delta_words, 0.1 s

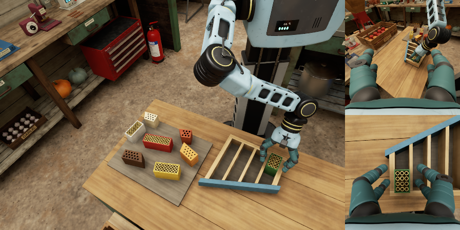R 270 731 365, -27 88 -38, -83 -1 56, 58, tips 19 -38 131, 19 37 131, -19 37 131, -19 -37 131. L 495 484 300, -93 36 -5, -1 12 99, 112, tips 19 66 131, 19 -66 131, -19 -66 131, -19 66 131. Base. Camera 824, -10 76 64, 99 13 0

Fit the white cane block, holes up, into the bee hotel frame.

R left 34 up 31 away 6 tipaway 0 open 4t500498500i500503500m500502500r500498500 L right 0 tipaway 0 B500500500
